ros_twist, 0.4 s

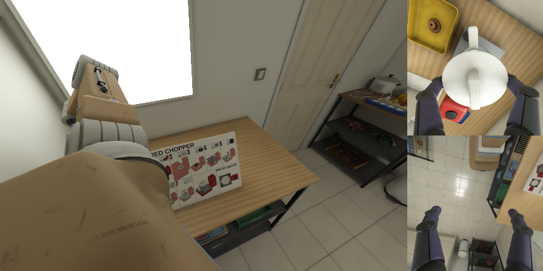R 409 -137 559, 0 0 -100, 0 100 0, 126, tips 0 -74 146, 0 74 147. L -68 705 145, 0 0 -100, -30 95 0, 93, tips 0 55 146, 0 -54 147. Base. Head 57 40. Camera 59 76 721, 41 64 -65, 84 -54 0

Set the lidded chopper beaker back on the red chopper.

right_twist: {linear: {x: 0.000, y: 0.000, z: 0.000}, angular: {x: 0.00, y: 0.00, z: 0.00}}
right_gripper: {position: 0.126}
right_thumb: {thumb_x: 0.000, thumb_y: 0.000, thumb_z: 0.000}
right_index: {index_x: 0.000, index_y: 0.000, index_z: 0.000}
left_twist: {linear: {x: -0.001, y: -0.001, z: -0.025}, angular: {x: 0.00, y: 0.00, z: 0.00}}
left_gripper: {position: 0.079}
left_thumb: {thumb_x: 0.000, thumb_y: 0.000, thumb_z: 0.000}
left_index: {index_x: 0.000, index_y: 0.000, index_z: 0.000}
cmd_vel: {linear: {x: 0.000, y: 0.000}, angular: {z: 0.000}}
head: {pan: 0.00, tilt: 0.00}
